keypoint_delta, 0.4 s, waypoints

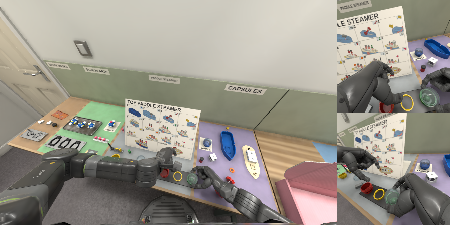R 121 625 161, -75 67 4, 6 0 100, 30, tips 15 15 125, 15 75 125, 6 45 63, -10 42 56, -22 42 51. L 30 580 222, 44 90 -2, -5 0 -100, 40, tips 15 -9 124, 15 -84 125, 7 -44 74, -10 -41 66, -21 -39 60. Base. Head -1 46. Camera 677, 0 72 70, 100 0 0

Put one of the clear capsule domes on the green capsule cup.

R500503500500499516498499486t500513498i501488498m500500500r500500501l500500500 L500500500500500500500500500t500500500i500501500m500500500r500500499l500500500 B500500500
